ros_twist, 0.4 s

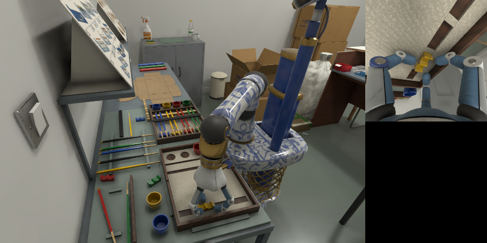R 451 481 32, 10 23 -97, 0 97 23, 42, tips 0 -30 132, 24 14 133, -24 14 133. Base. Camera 610 811 569, -21 -81 -54, -97 25 0

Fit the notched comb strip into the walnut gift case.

twist: {linear: {x: 0.001, y: 0.001, z: 0.032}, angular: {x: 0.00, y: 0.00, z: 0.00}}
gripper: {position: 0.041}
thumb: {thumb_x: 0.000, thumb_y: 0.005, thumb_z: 0.003}
index: {index_x: 0.000, index_y: 0.000, index_z: 0.000}
middle: {middle_x: 0.000, middle_y: 0.000, middle_z: 0.000}
cmd_vel: {linear: {x: 0.000, y: 0.000}, angular: {z: 0.000}}
